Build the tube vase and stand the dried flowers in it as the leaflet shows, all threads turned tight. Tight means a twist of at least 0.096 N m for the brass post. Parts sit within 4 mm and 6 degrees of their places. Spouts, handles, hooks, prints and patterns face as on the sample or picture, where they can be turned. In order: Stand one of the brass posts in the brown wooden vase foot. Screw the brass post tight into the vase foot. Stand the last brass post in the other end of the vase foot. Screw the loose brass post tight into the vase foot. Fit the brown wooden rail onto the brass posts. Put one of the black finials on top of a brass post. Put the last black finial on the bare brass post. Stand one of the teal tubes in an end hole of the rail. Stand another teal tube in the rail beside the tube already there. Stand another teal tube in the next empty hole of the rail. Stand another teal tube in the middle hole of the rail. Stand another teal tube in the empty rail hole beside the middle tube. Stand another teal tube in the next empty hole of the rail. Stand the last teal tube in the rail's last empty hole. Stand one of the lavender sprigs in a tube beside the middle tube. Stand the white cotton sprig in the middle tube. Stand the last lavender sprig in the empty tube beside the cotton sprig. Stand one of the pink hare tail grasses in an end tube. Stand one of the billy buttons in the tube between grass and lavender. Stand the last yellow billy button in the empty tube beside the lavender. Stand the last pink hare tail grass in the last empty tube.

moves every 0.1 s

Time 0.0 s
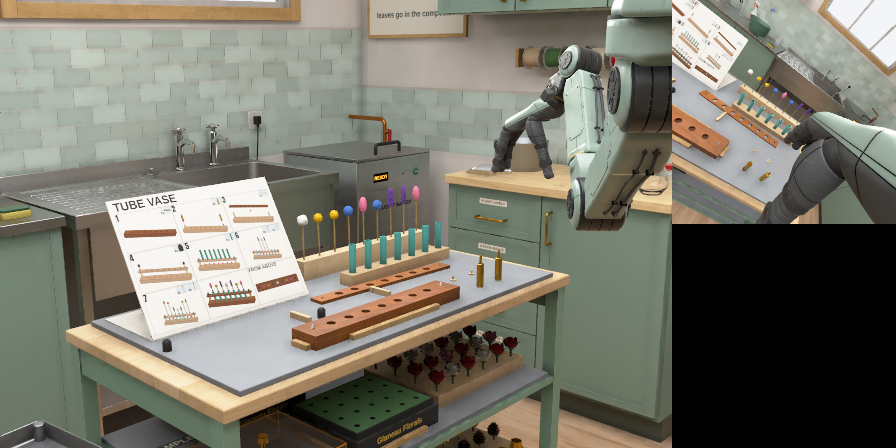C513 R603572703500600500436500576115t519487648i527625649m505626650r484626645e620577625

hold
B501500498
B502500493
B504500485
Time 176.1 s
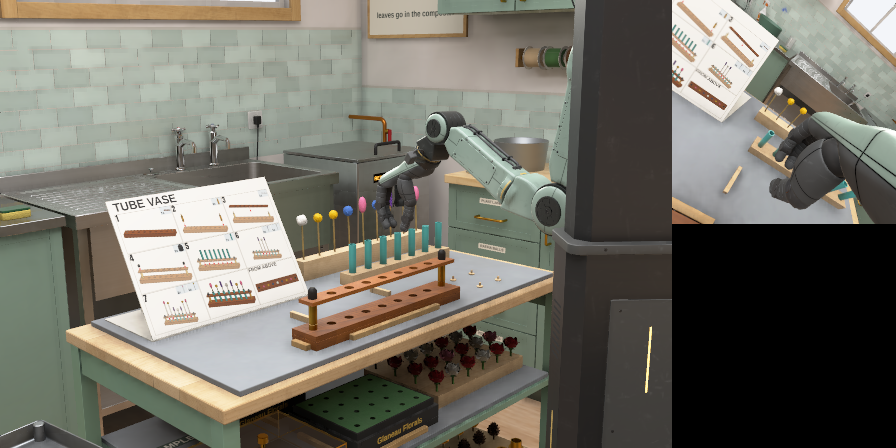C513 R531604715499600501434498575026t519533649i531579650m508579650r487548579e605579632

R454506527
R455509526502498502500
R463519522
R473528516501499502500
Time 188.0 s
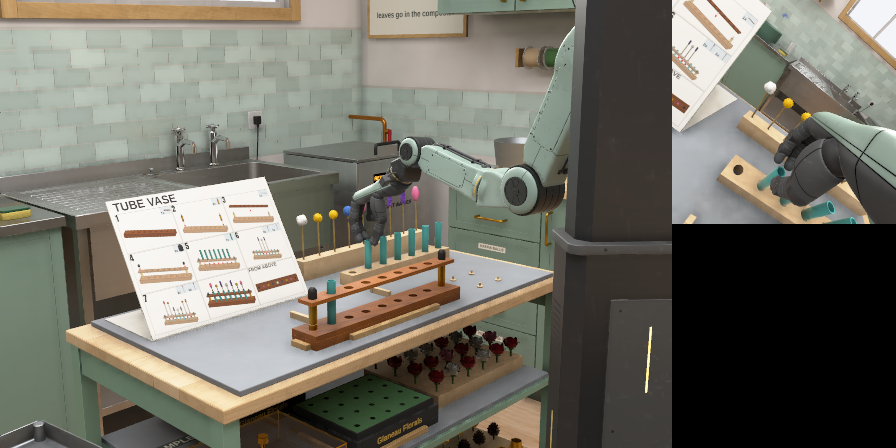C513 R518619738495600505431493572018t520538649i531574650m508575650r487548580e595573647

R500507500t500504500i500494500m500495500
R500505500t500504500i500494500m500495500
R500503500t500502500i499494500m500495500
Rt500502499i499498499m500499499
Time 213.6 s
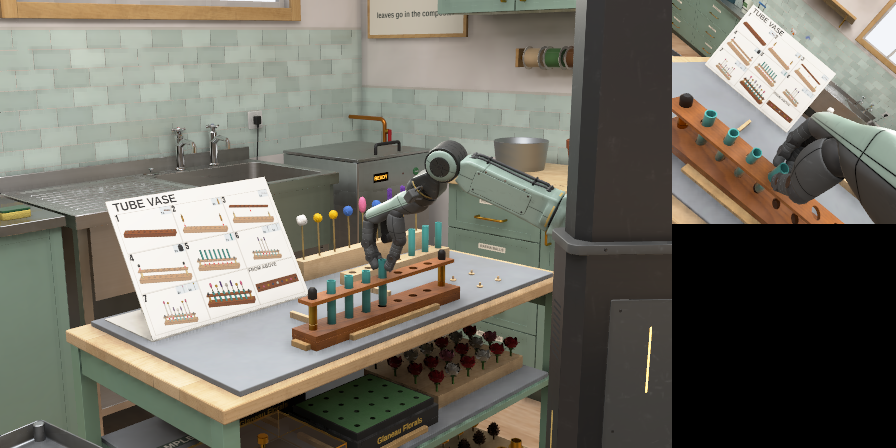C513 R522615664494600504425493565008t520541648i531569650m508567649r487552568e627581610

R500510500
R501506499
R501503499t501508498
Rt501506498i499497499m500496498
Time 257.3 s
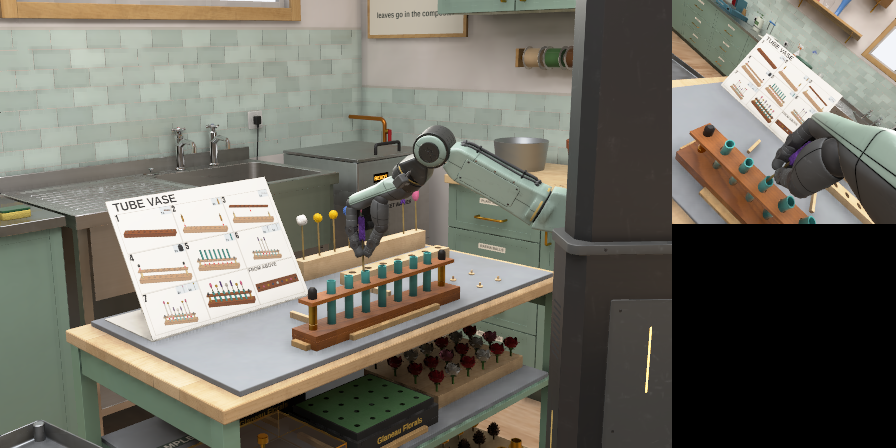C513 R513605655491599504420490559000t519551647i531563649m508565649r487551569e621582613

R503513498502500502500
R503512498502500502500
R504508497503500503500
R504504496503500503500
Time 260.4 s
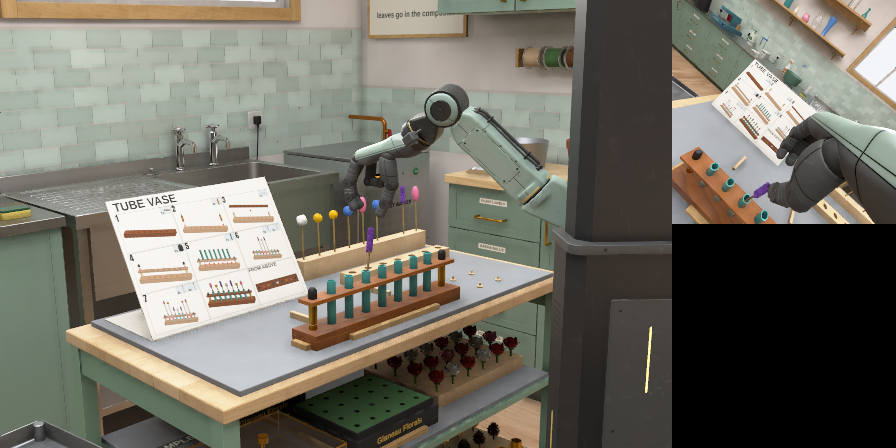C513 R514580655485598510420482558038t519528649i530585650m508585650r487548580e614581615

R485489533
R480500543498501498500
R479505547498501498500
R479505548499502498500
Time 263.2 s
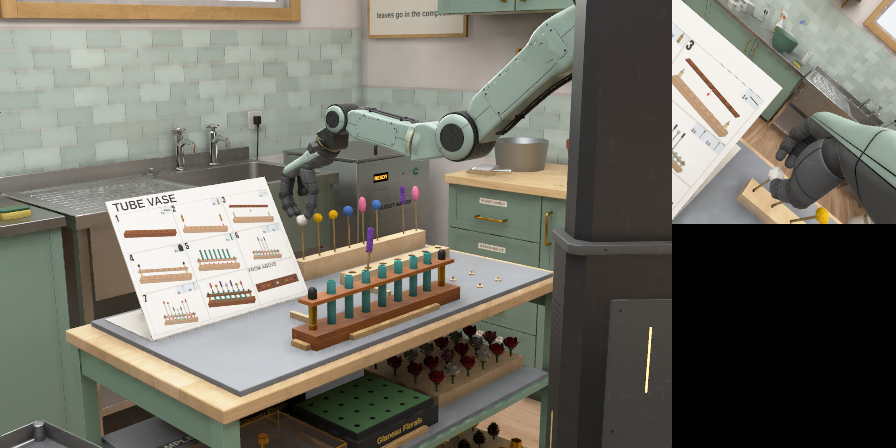C513 R477603742500600500424500565027t519534649i530581650m508580650r487548580e565549666

R500513500t500503500i500496500m500495500
R500510500t500500501i500496500m500495500
R500507500t500498500i500496500m500495500
Rt500502499i500501500m500500499
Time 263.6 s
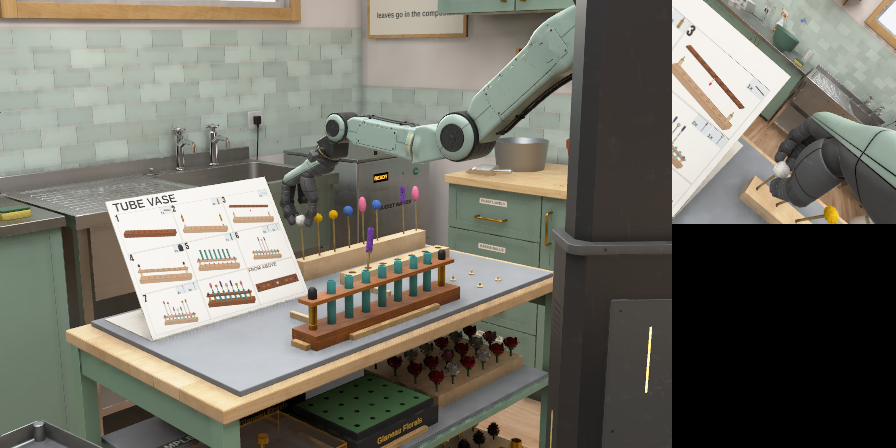C513 R477607742500600500424500565022t519534649i531577650m508575650r487548580e565549666

R500501500t501508498i500500499m500500499r500500498
Rt501509498r500500496
Ri500498500m500498500
R500497500t500505499r500500496
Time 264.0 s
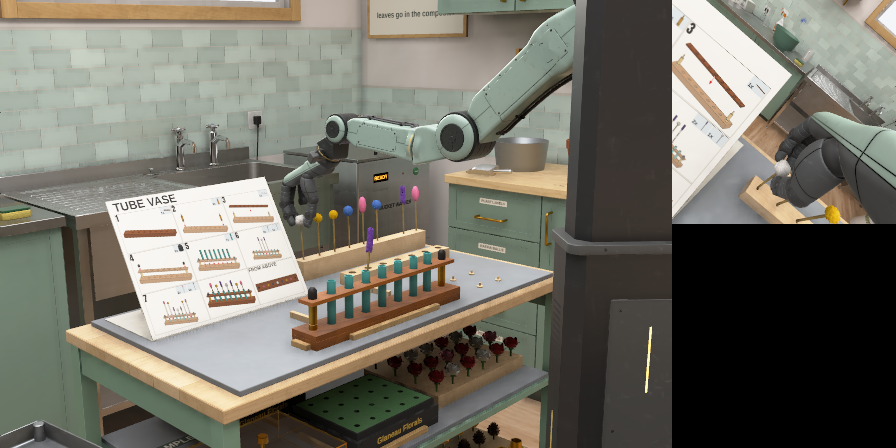C513 R477608742500600500424500565020t520537648i531578649m508575649r487548576e565549666

R500485500t500504499r500500497
R500470499t500505499i499496499m500497499r500500497
R500456499r500501497
R502448497500500500500
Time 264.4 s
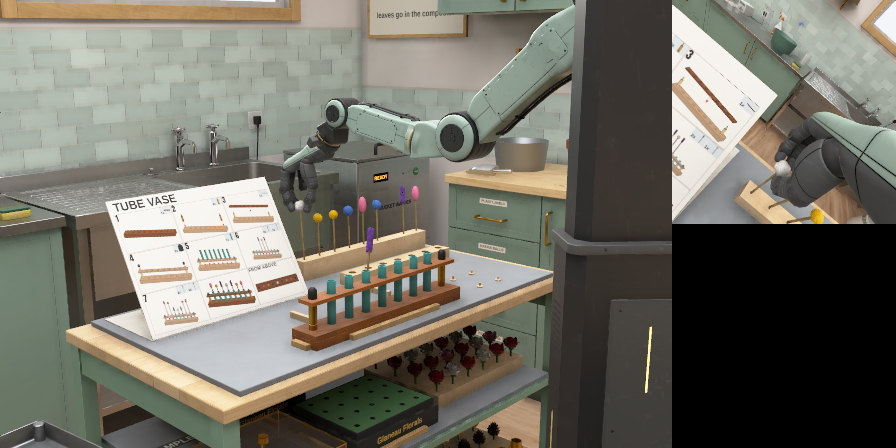C513 R477596742500600500424500566019t519537648i530577650m508574650r487549572e565549666

R506448490
R511455481500499500500r500501498
R518469470499498499500
R523483461499497499500
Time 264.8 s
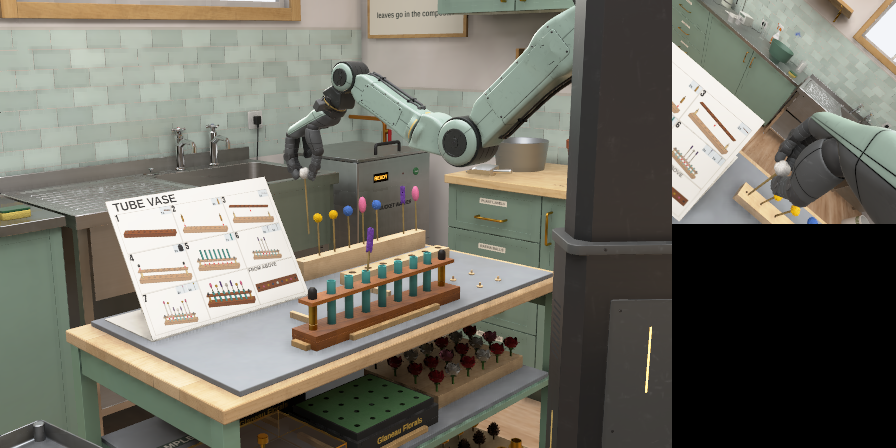C513 R482576734499600501424499565018t519538648i530576650m508574650r487550570e566552663

R526493456499497499500
R528498453499497499500
R528501451499496499500
R528502451499496499500
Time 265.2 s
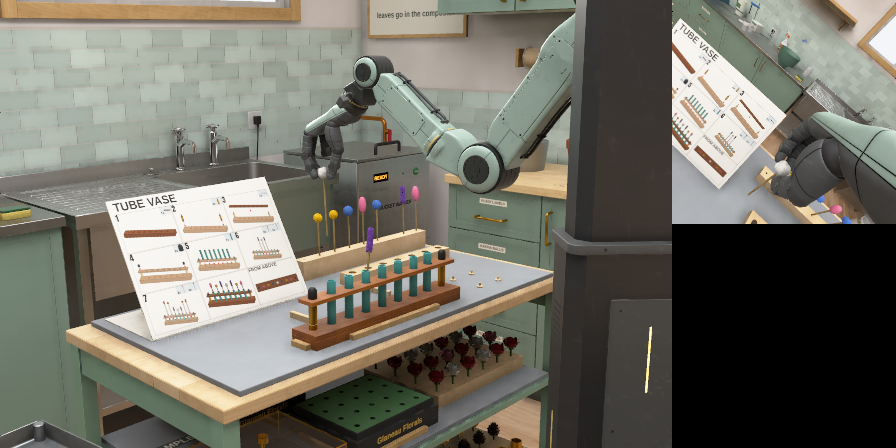C513 R493574713499600501421498561018t519538648i530576650m508574650r487550570e575564651

R529502452499496499500
R529502451499497499500
R529502451498497499500
R528501451498496499500
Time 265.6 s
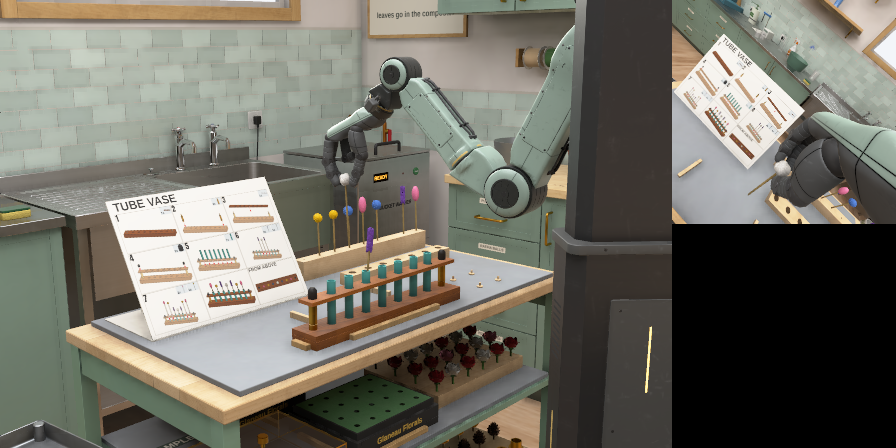C513 R505575692499600501418498557018t519538648i530576650m508574650r487550570e586573638

R528501452499496499500
R528502453499497499500
R523502461499497499500
R517501471
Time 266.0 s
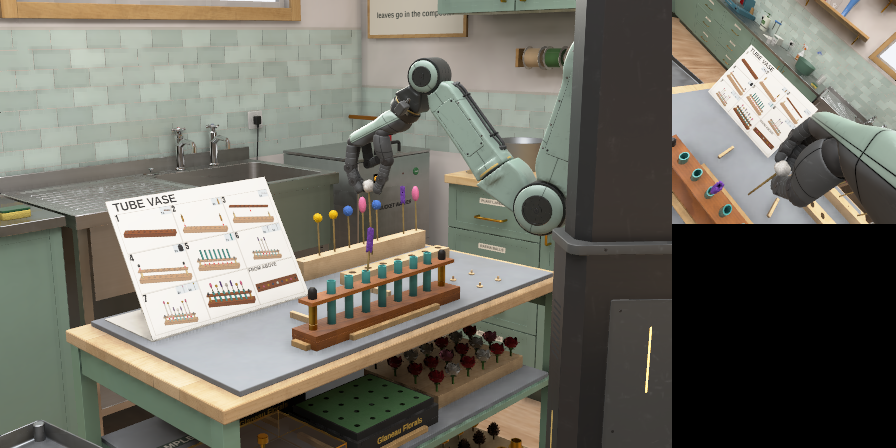C513 R517575672499600501415498553018t519538648i530576650m508574650r487550570e597578627

R509501484
R503501495499499499500
hold
hold
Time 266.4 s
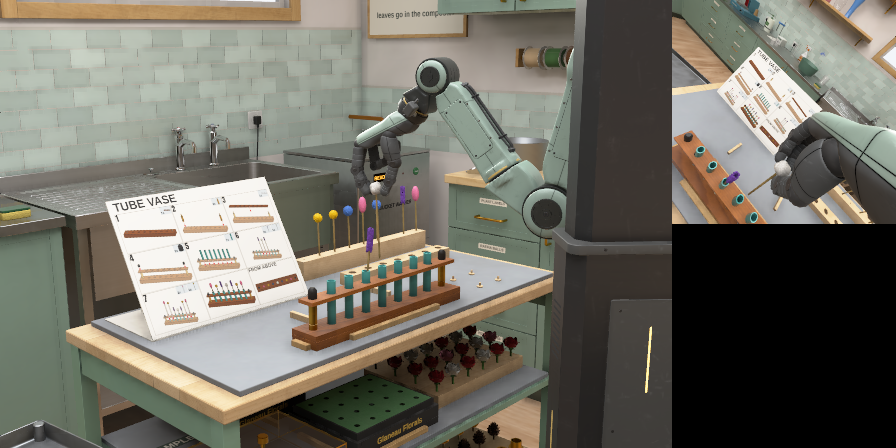C513 R519575668499600501415499552018t519538648i530576650m508574650r487550570e600579625

R507503493500500503500
R514506487500500506500
R511506490
R504506496
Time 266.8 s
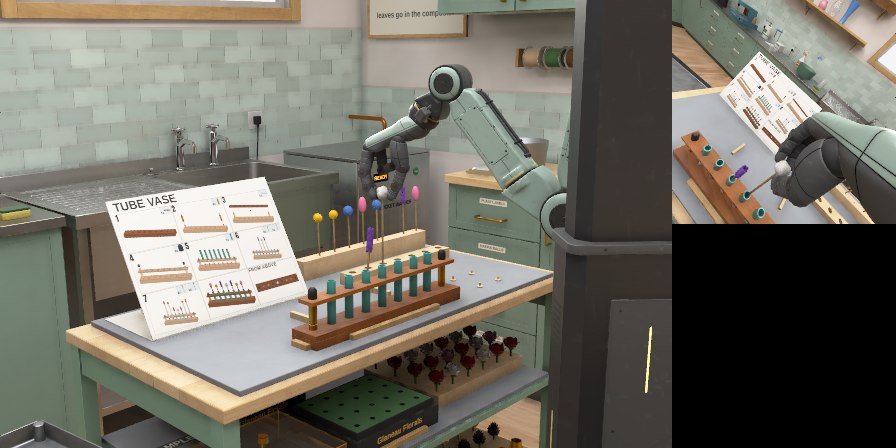C513 R523577664494600501415494552018t519538648i530576650m508574650r487550570e608581620

R500507500
R498507501
R499504501
hold
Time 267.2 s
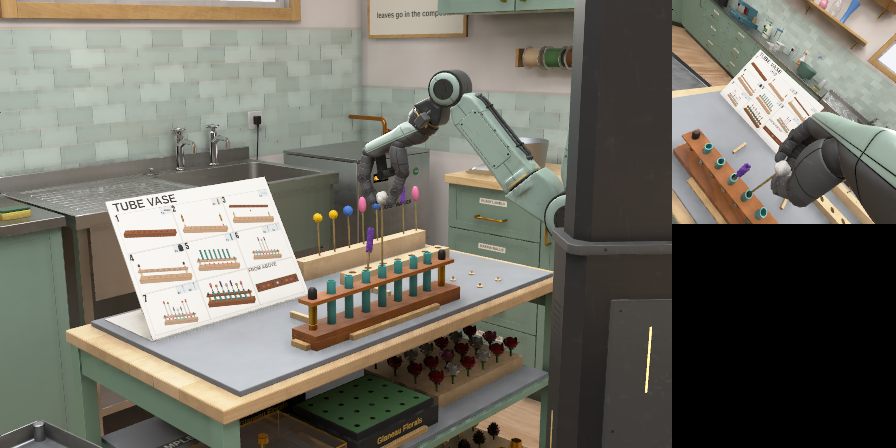C513 R522579664494600500415495552018t519538648i530576650m508574650r487550570e609581619

hold
hold
R500514499501500501500
R501529498502500502500
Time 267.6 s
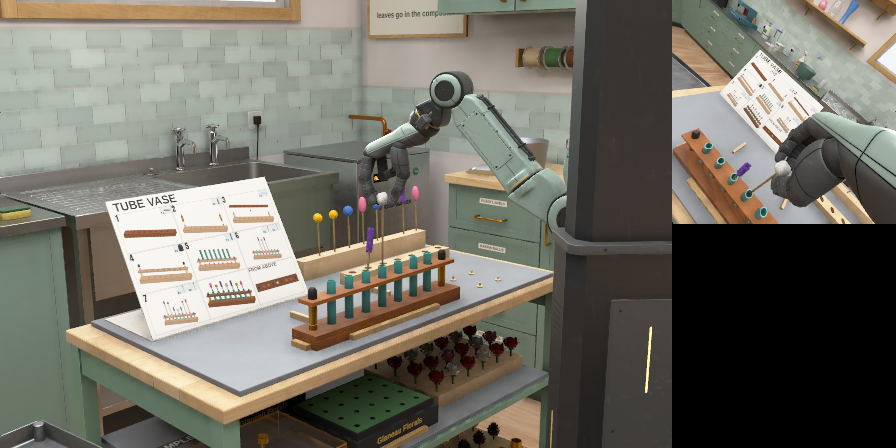C513 R522582664494600501415494552018t519538648i530576650m508574650r487550570e611581618

R503538497502500503500
R504540497503500503500
R504536497503500503500
R502528497
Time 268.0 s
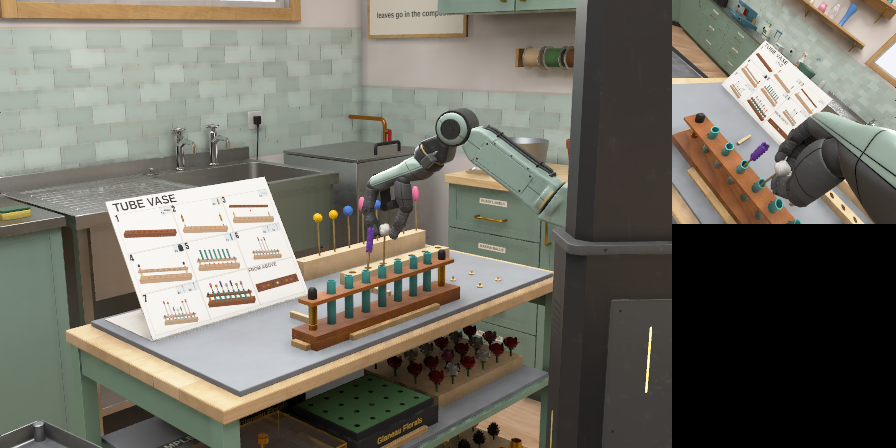C513 R524598663490599505415489551018t519538648i530576650m508574650r487550570e625581610

R501516499
hold
hold
hold
Rt500503499i500498499
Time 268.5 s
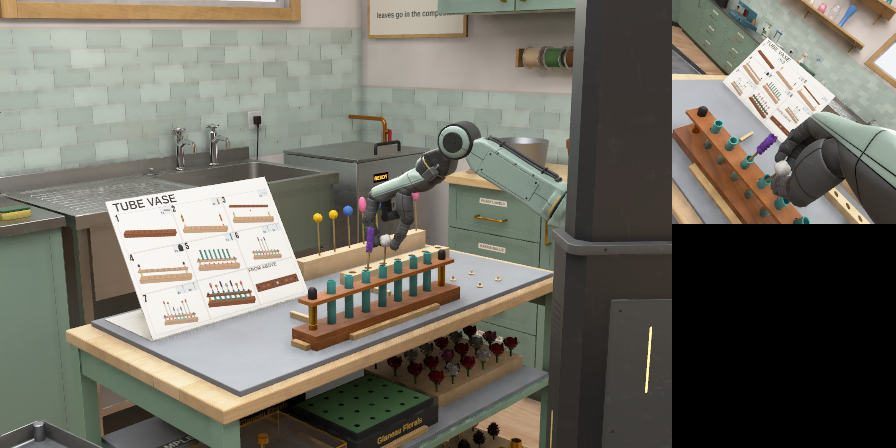C513 R524602663490599505415488551018t519538648i530576650m508574650r487550570e627581609

Rt500501500i500499500m500499500
Rt500499500i500501500m500501500
hold
Rt500499500i500501500m500501500
Rt500499500i500502500m500502500
Rt500497500i500503500m500503500
Rt500496500i500504500m500504500
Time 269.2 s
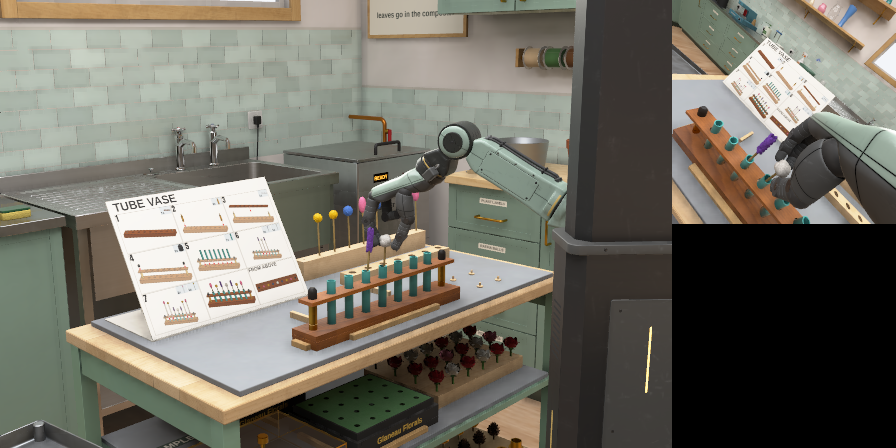C513 R524602663490599505415488551025t519535648i530579650m508577650r487550570e627581609

Rm500504500r500499502
Ri500501500m500503500r500499506
Rt500499500m500502500r500499507
Rt500499500r500499507
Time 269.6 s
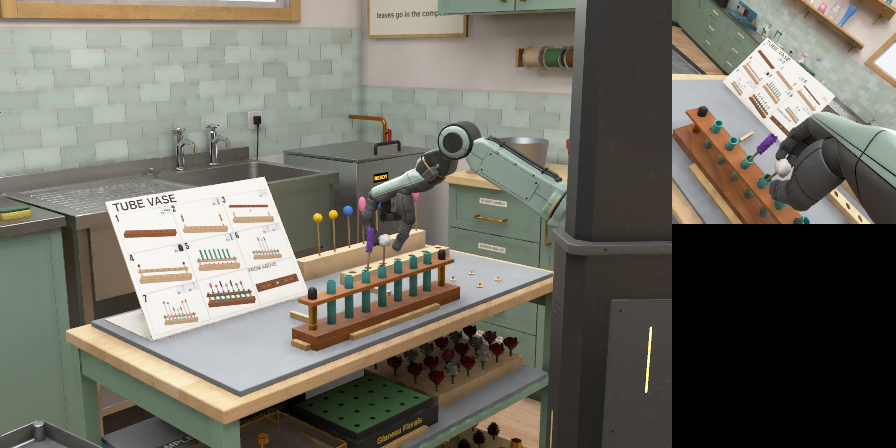C513 R524602663490599505415488551030t519532648i530581650m508581650r487549575e627581609

R500498500m500501500
R500487500
R500473500r500500501
R500462503500501500500r500500501
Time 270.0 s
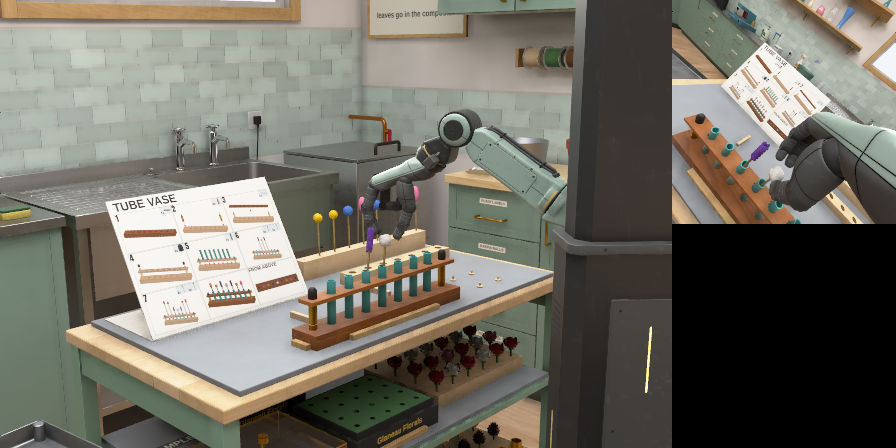C513 R524594663489599505415488552031t519531648i530581650m508582650r487548579e625581610

R501457509
R503465522500503500500
R504477536500505500500
R505489546500506499500
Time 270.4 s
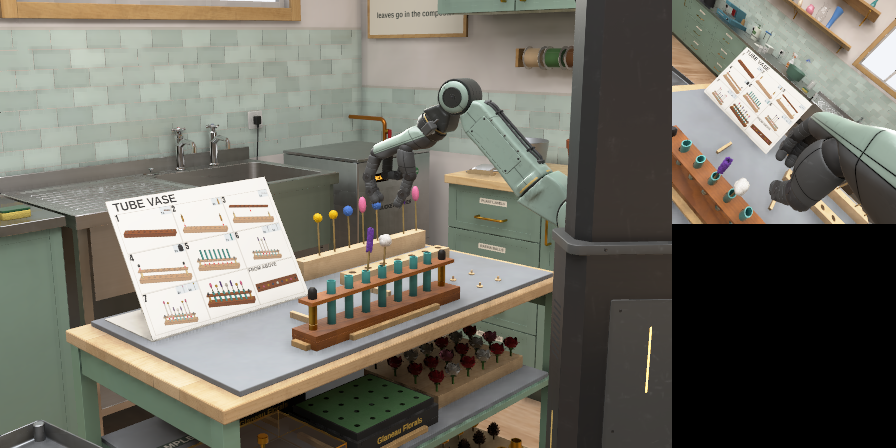C513 R525581675489599506418488556031t519531648i530581650m508582650r487548580e614581617

R507497550500507499500
R507500552500507500500
R507500552500508500500
R507500552501508500500
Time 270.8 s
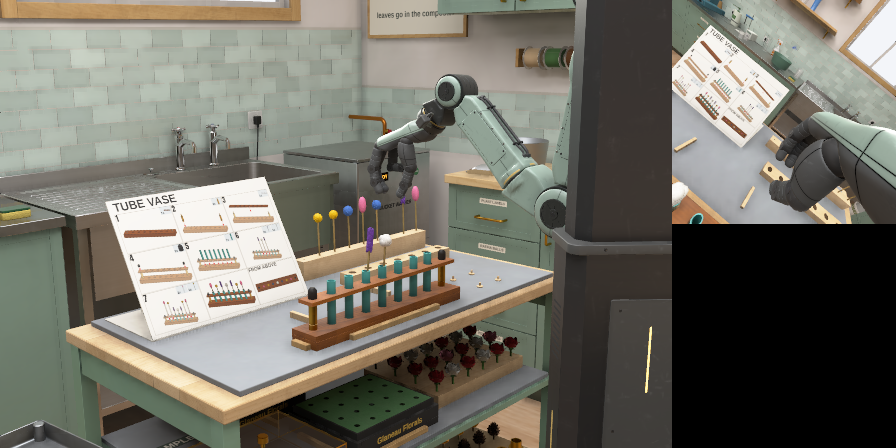C513 R529580695490599506424489564031t519531648i530581650m508582650r487548580e607580627

R506500551501507500500
R507500552501507499500
R507500552501508499500
R507500552501508500500
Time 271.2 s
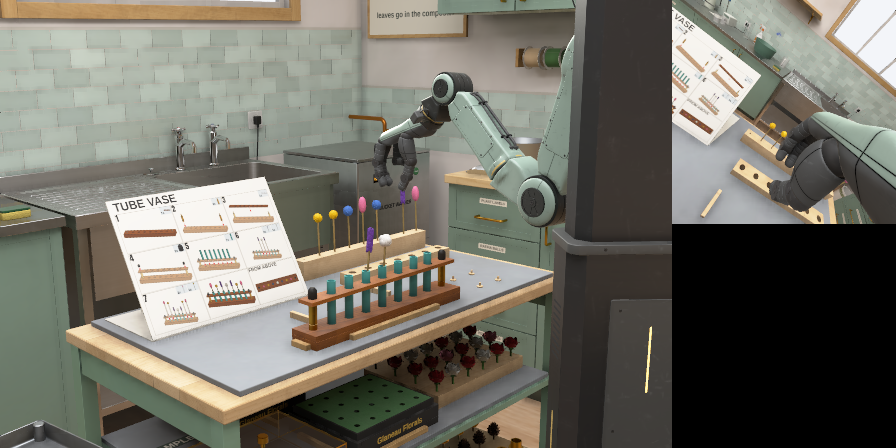C513 R533580721492599507432489573031t519531648i530581650m508582650r487548580e601577638

R507500552501508500500
R507500552501508500500
R506500552501508500500
R506501551501507500500
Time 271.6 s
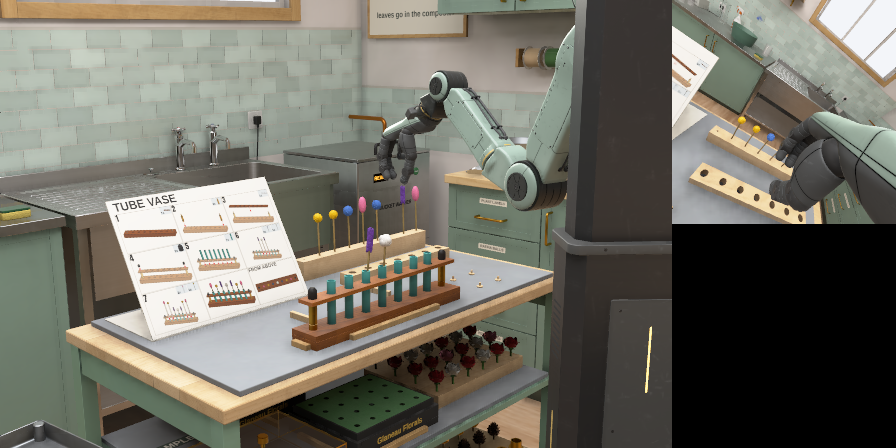C513 R536580744493599508441490580031t519531648i530581650m508582650r487548580e598572652

R506501551501507500500
R506500552501508500500
R506500552502508500500
R506500551502507500500
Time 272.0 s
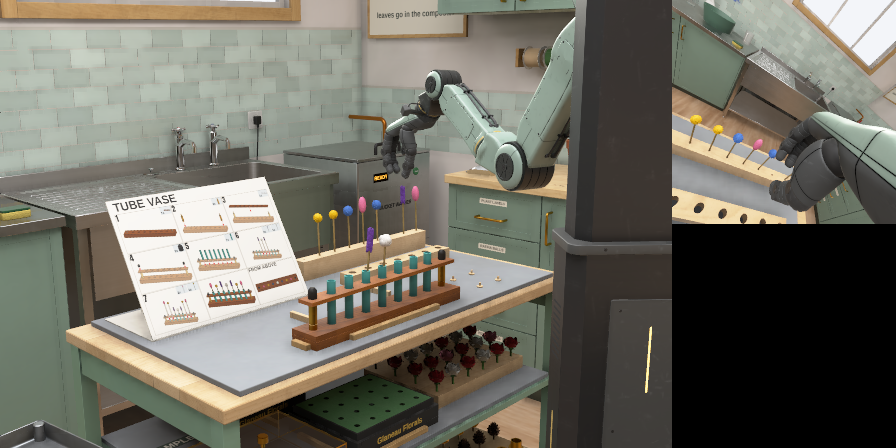C513 R540581767494599508450490586031t519531648i530581650m508582650r487548580e595564666

R507500551501507500500
R506500552501508500500
R506501551501508500500
R505502548502507500500
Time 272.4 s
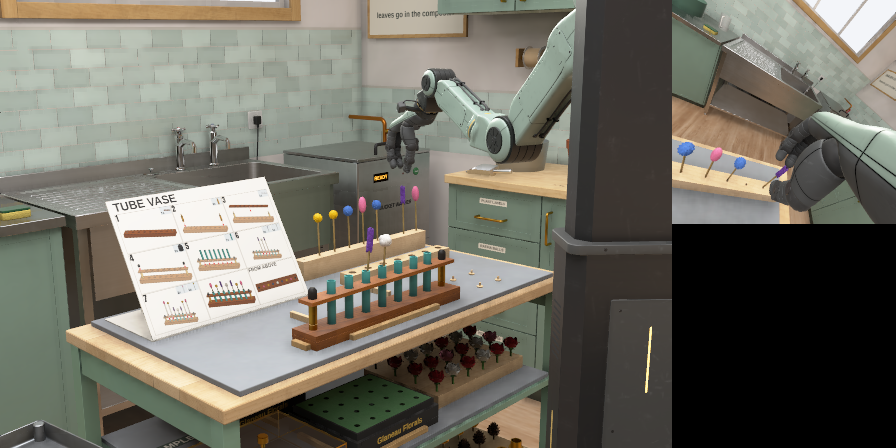C513 R544581790495600508460490591031t519531648i530581650m508582650r487548580e593552680

R505503545502507500500
R504511537501505500500
R502521529501504500500
R501526518502503500500
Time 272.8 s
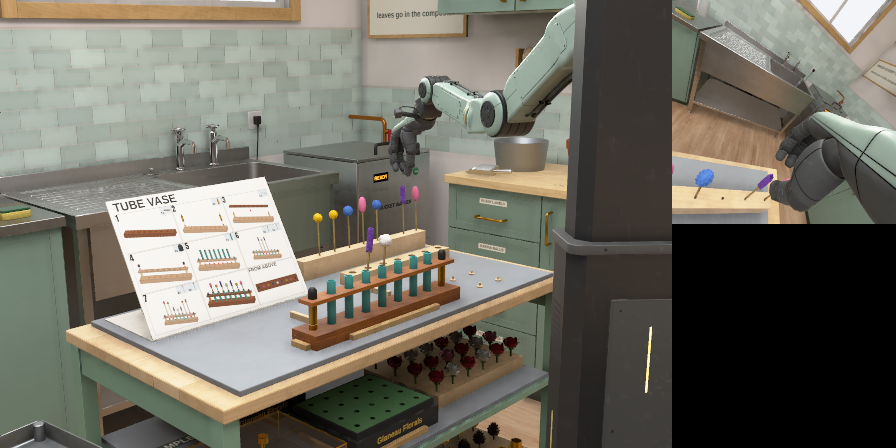C513 R546587805496600509467490594031t519531648i530581650m508582650r487548580e591540692

R500525508
R499518501
R498507499
hold
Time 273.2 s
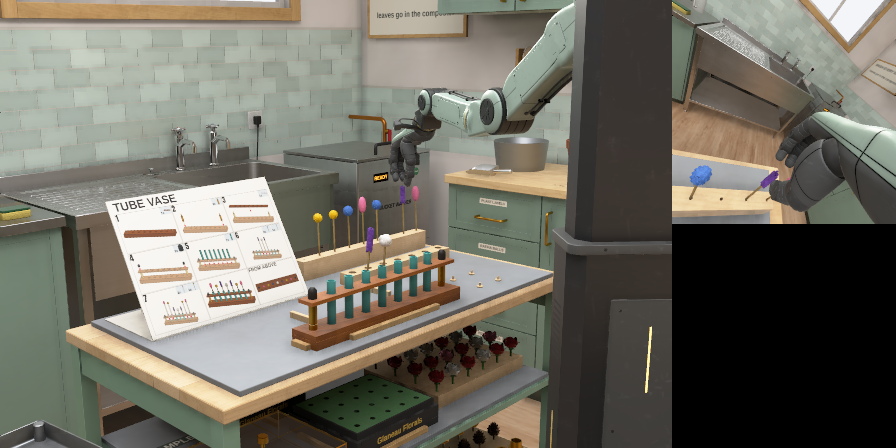C513 R546593806496599510468489594031t519531648i530581650m508582650r487548580e591539692

hold
R500502501i500501500
R500509502t501503500i500497500m500496500
R499517504499501499500t501504500i500496500m500495500
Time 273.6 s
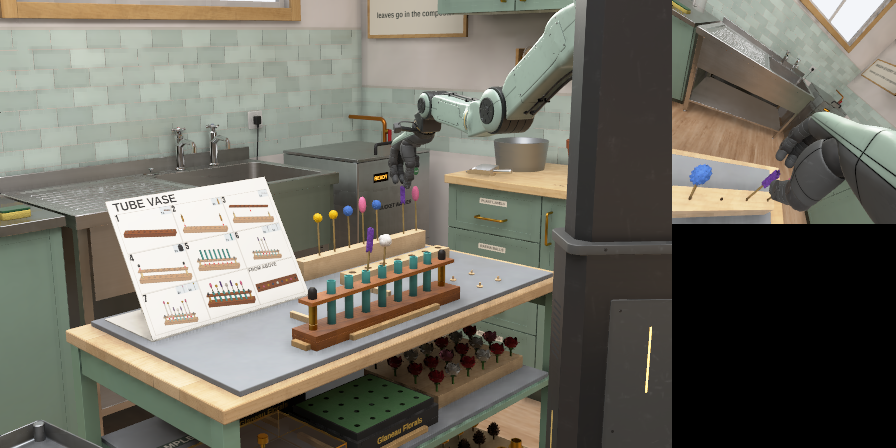C513 R546595807496599510468489594030t519532648i530581650m508581650r487548580e591538693

R499520503m500495500
R500519501t500503500i500496500m500495500
R501517499t500503500i500496500m500495500
R501513499i500496500m500495500
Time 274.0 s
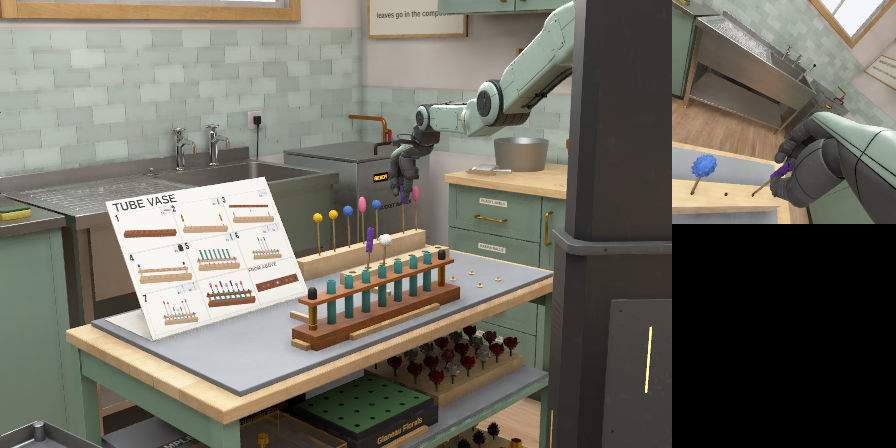C513 R546604807497600509468490594018t520537648i530575650m508573650r487548580e590534695

R500509500t500503500i500496500m500495500
R500506500t500503500i500496500m500495500
Rt500503500i500496500m500495500
R500501500t500503500i500496500m500495500
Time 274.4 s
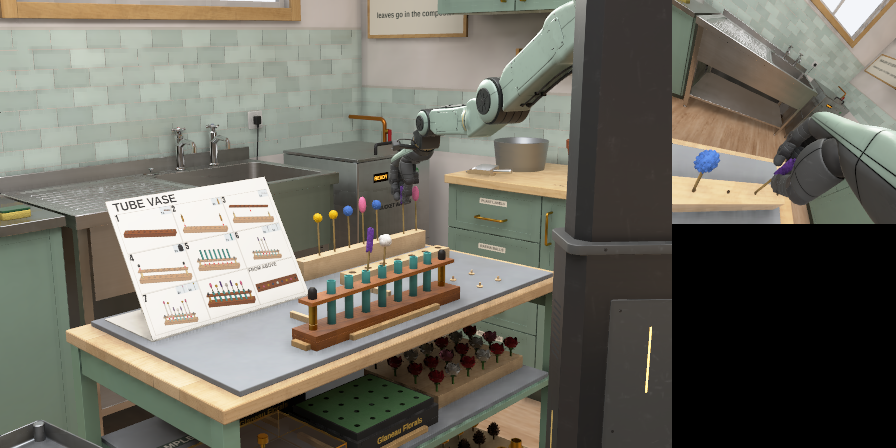C513 R546606807497600510468490594009t520540648i530570650m508567650r487548580e590533696

Rt500503500i500496500m500495500
Rt499499500i500496500m500499500
Ri500495500
Ri500495500
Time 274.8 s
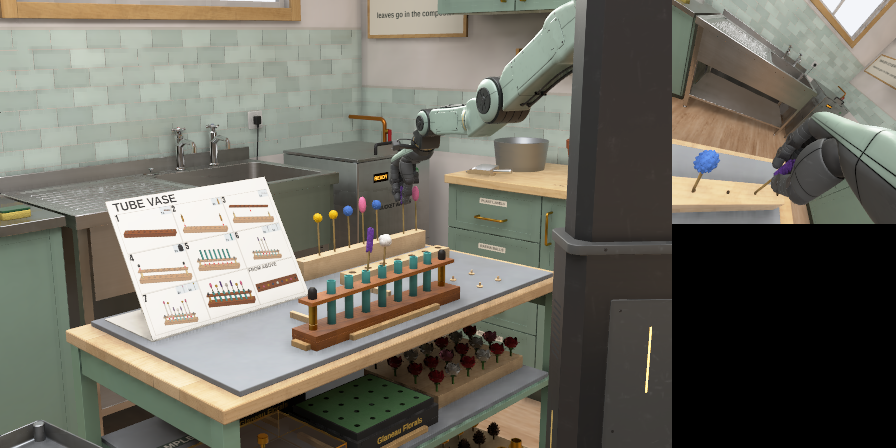C513 R546606807497599510468490594007t519539649i531565650m508566650r487548580e590533696

Rt500502500i500500499m500498499
Rt500505499i500500499m500497499r500500498
Rr500500497
Rm499497499r500500496
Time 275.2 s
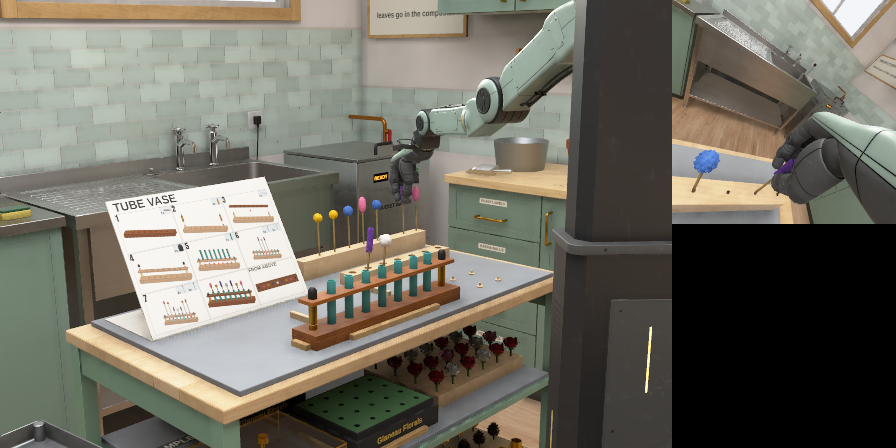C513 R546606807497599510468490594005t520541648i531565649m509565650r487548577e590533696

Rt500504499r500500497
Rr500501497
Rr500501497
R500497500t500504499i499499500
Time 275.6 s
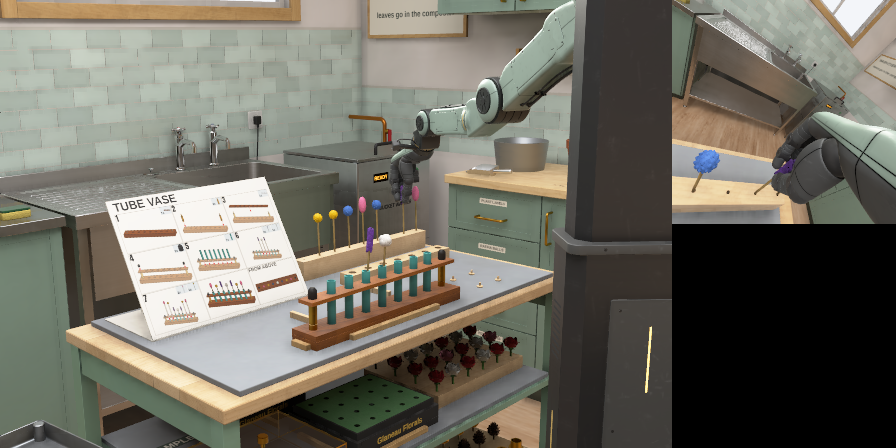C513 R546606807497600510468490594004t520541648i531565649m508564650r487549573e590533696

R500485500r500501498
R500472500m500497499
R500459499i500498499
R500451497t500505499r500500499
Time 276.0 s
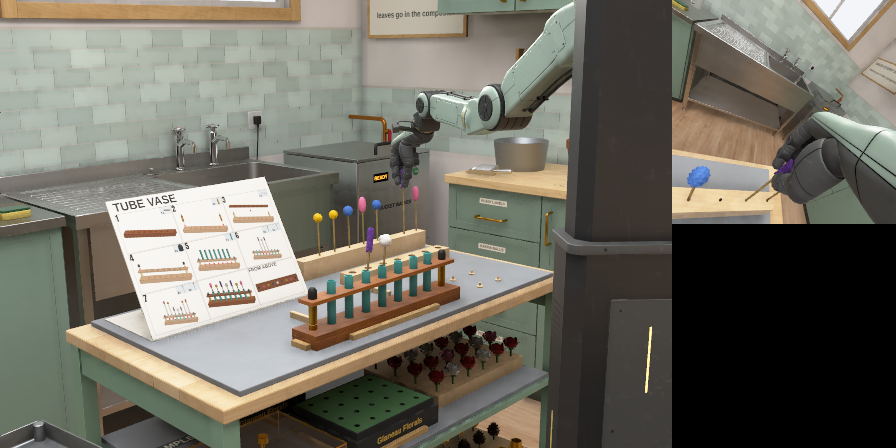C513 R546592807497599510468489594004t520541648i530564649m508564650r487550572e590537694

R499456490500499500500t500506499r500500498
R498466482
R497477473499499500500i500498500m500496499
R495487464499498500500m500496498
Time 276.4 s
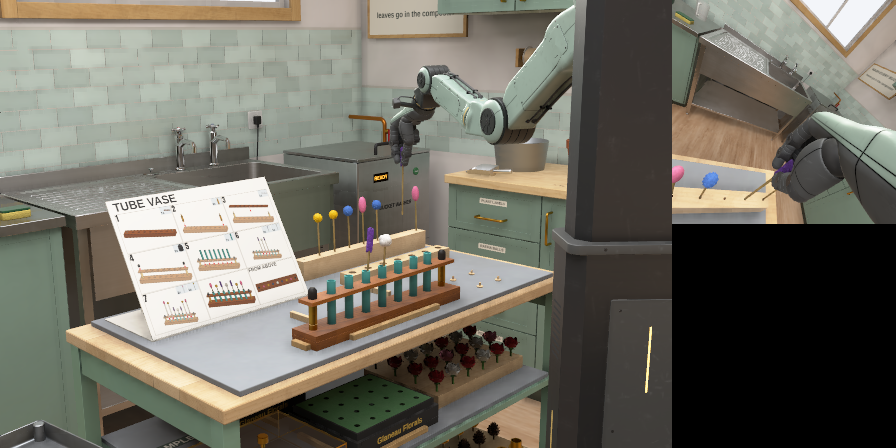C513 R544578798496599510467489594003t520542649i531565650m508564650r487550570e591543688

R494495457
R493498452499498499500
R493499448499498499500
R493499446499497500500
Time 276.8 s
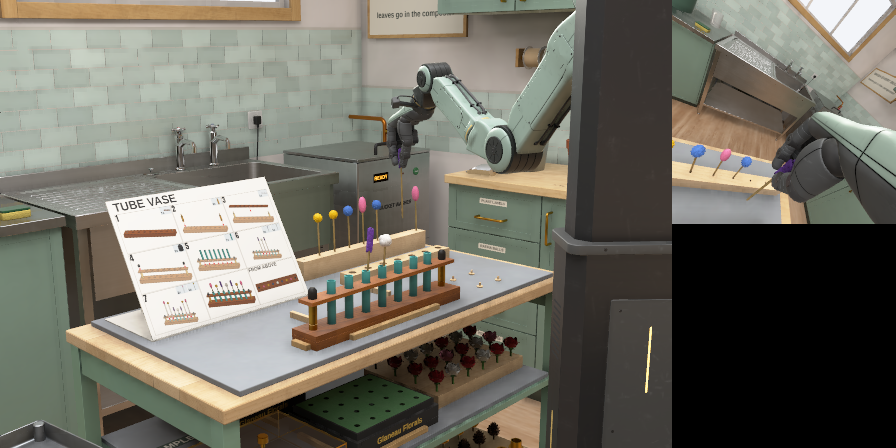C513 R541577776496599511464489593003t520542649i531564650m508564650r487550570e591557675

R493500445
R493500446499498500500
R493500446499497499500
R493499445498497499500
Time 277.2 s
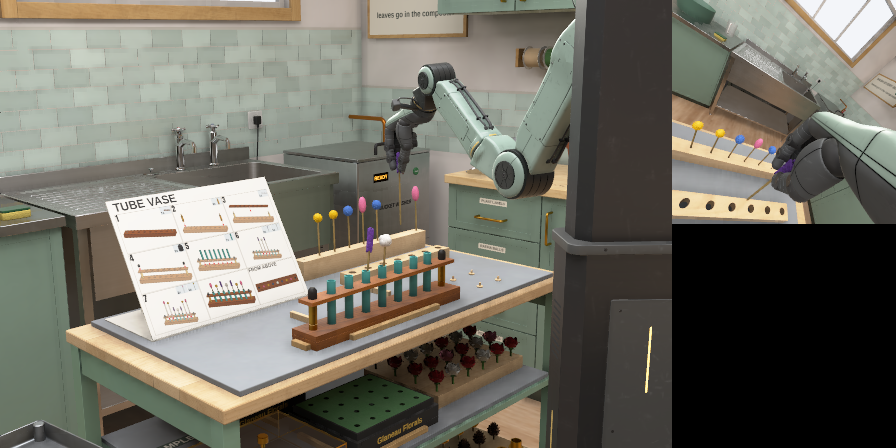C513 R538576755496599511461488591003t520542649i531564650m508564650r487550570e593567659

R492499446498498500500
R492499446499498500500
R493500446499498499500
R493500446499497499500t499505498i499498499m500497499r500501499
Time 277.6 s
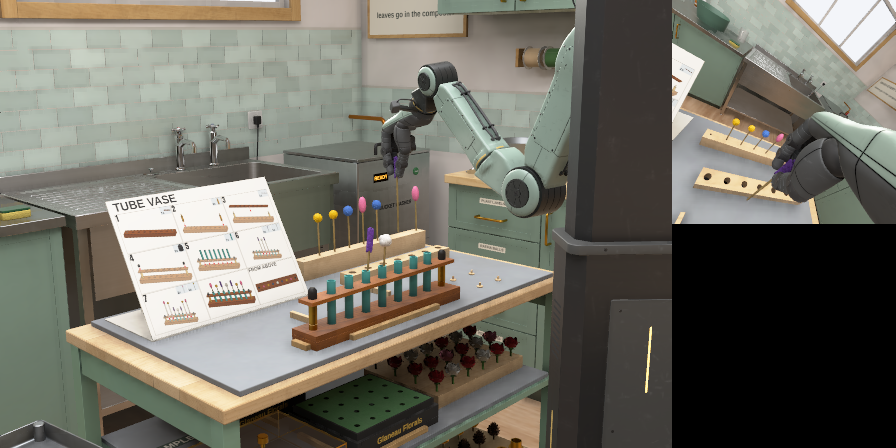C513 R534575728496599511458489590003t520542649i531564650m508564650r487550570e595574645

R493499446499497500500
R493499446
R492499446498498500500
R492499446498497499500
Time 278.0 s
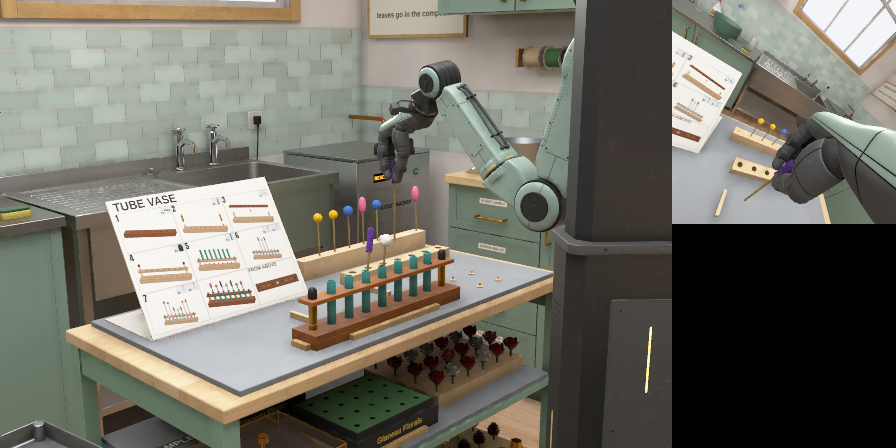C513 R531574705495599510455489589003t519542648i530564649m508564650r487551569e599578633

R492500446499497499500
R493500446
R493499449499498500500
R494499460499497500500
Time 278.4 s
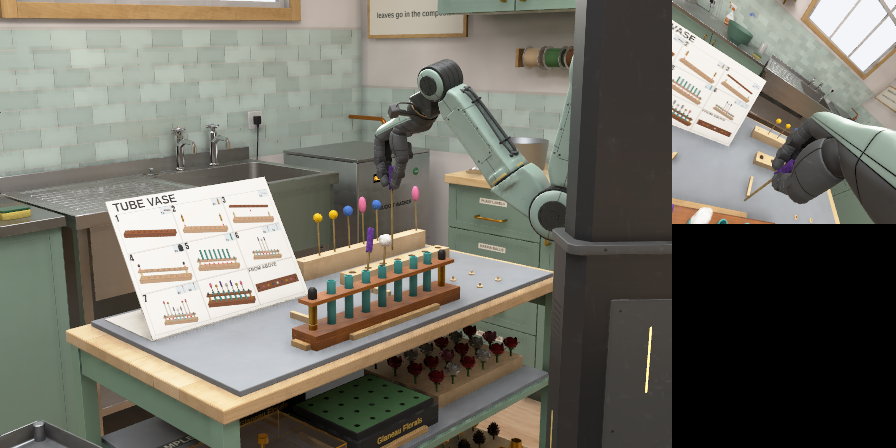C513 R528574684495599510453489588003t519542648i530564649m508564650r487551569e602580623

R496500472
R498501486
hold
Rt499504499i500499500
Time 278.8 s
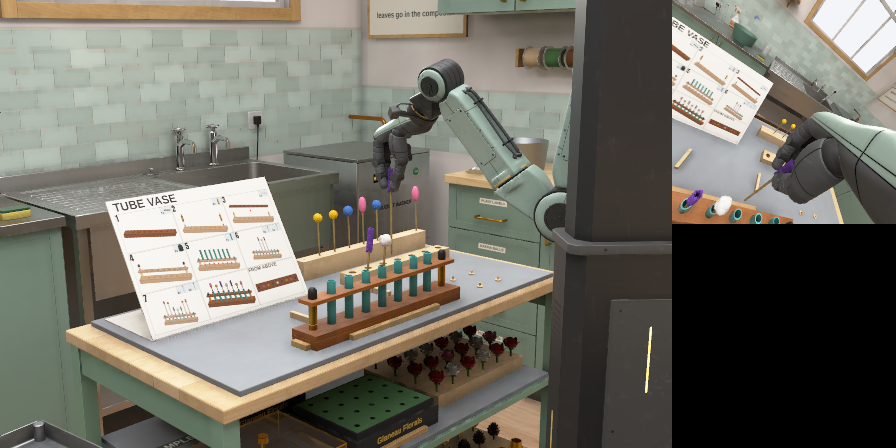C513 R527574677495599509452489587003t519542648i530564649m508564650r487551569e604580621

Rt499503499m500498499r500499501
R501500499r500499502
R504501495
R508503491500500501500t499504499
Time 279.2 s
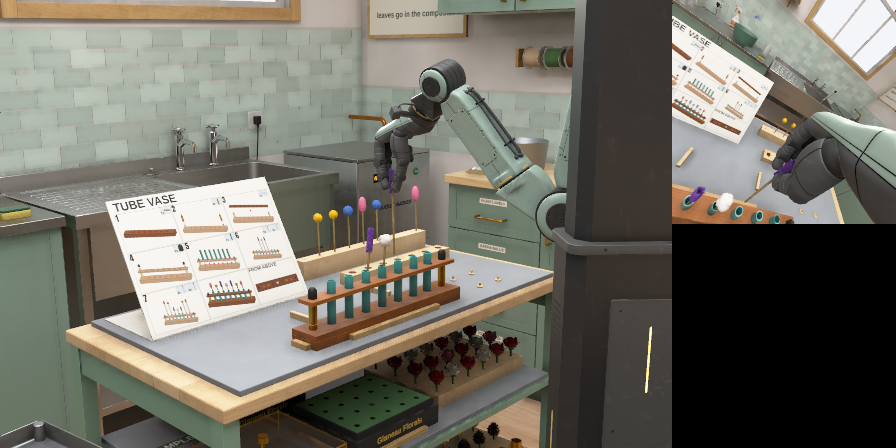C513 R528574675495599509452489587003t519541648i530564650m509564650r487550571e604580620

R510504490
R508503492501500501500
R504504495
R501506498
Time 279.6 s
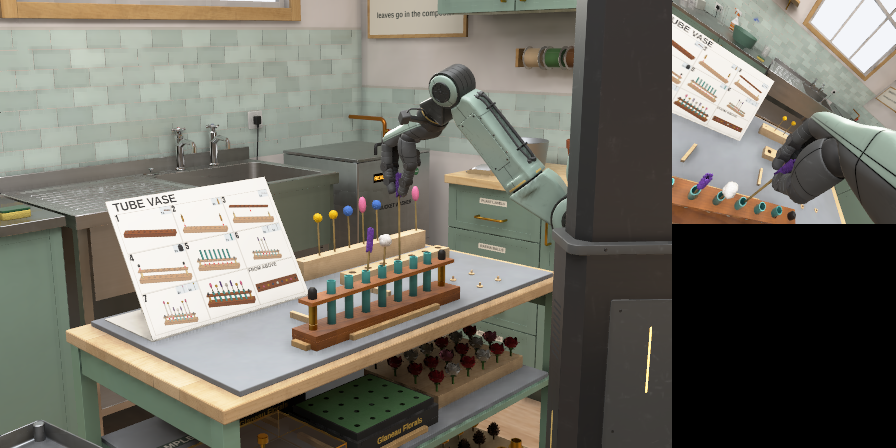C513 R531576672494599510452488587003t519541648i530564650m509564650r487550571e610581617

R500507500
R499506501t500505499
R500503500
Rm499497499
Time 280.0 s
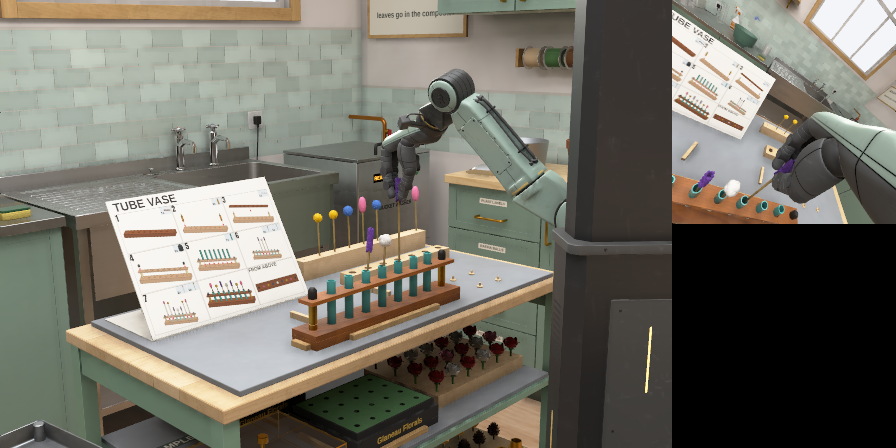C513 R531578672494599510452488587003t519542648i530564650m509564650r487550571e612581617

R500500500
Rr500500499
R500503501t500503499
R499515501499500499500r499500500
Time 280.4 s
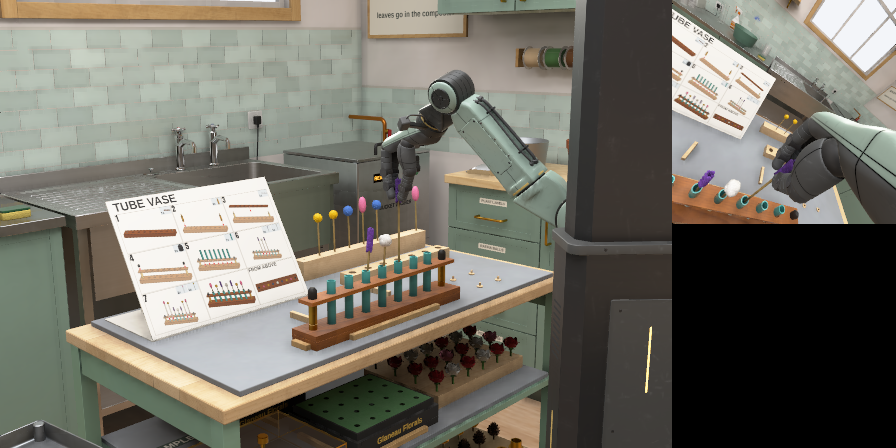C513 R530579673494599510452488587003t519542648i530564650m508564650r487550570e612581617

R498529502498500499500r500500501
R498537503498500499500
R498539503499500498500
R498535502499500498500t499505499i499498499
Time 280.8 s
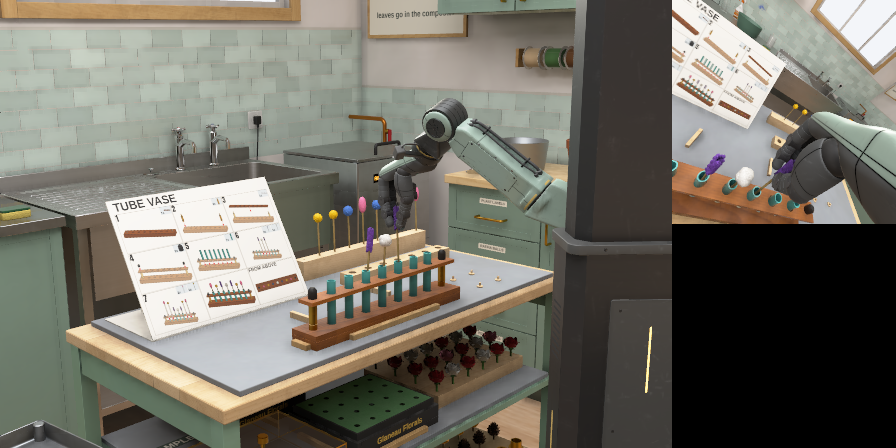C513 R530596674497600507451493587003t519541648i530564650m508564650r487550571e618582614

R498527501499500499500t500506499m500497499
R499515500m500496498r500500499
R500504500t500505499
Rt500505498i500498499
